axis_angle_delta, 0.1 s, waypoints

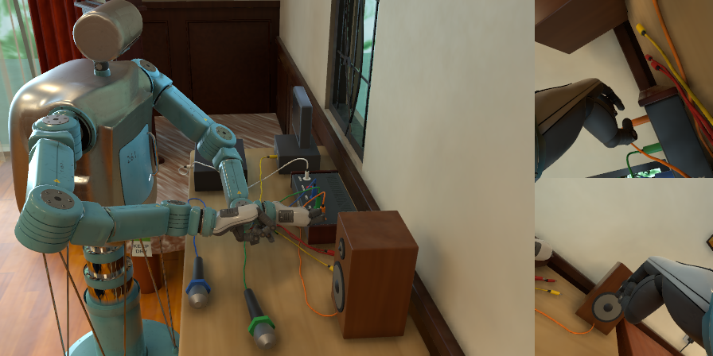R 540 -234 195, 65 17 -74, 72 19 67, 0, tips 21 44 81, 17 48 125, 6 44 74. L 624 62 98, 50 83 -24, -86 45 -22, 11, tips 17 -29 106, 18 -65 107, 6 -43 73. Base. Camera 693 -1215 862, -14 88 -46, 99 16 1

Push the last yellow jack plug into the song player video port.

right position: 0.0 0.1 -0.1; thumb: 0.0 0.0 0.0; index: 0.0 0.0 0.0; middle: 0.0 0.0 0.0
left position: -0.7 -2.1 1.0; rotation: -0.84 -0.47 0.27 13.1; gripper: 1.0; thumb: 0.0 0.0 0.1; index: 0.0 -0.1 0.0; middle: 0.0 0.0 0.1
base: 0.0 0.0 0.0
